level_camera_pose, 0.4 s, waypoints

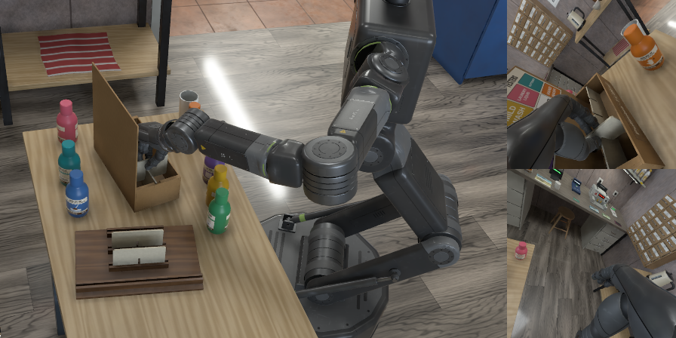R -68 735 1470, 0 100 0, -99 0 14, 96, tips 15 -12 123, 21 106 124, 4 106 125, -13 107 122, -28 104 102. L -88 1035 1097, -23 97 -1, 54 12 -83, 4, tips 14 -37 124, 24 -55 126, 5 -57 125, -10 -43 56, -22 -42 51. Base. Camera 1117, 10 68 73, 99 -14 0
R483684617500600500401500514096t500500500i500500500m500500500r500500500l500500500 L478759524477597499554512417004t500500500i500500500m500500500r500500500l500500500 B500500500

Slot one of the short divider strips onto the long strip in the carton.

R483684618 L483758527481598498553509416014t501505500i500494500m501496500r500500507l500501507
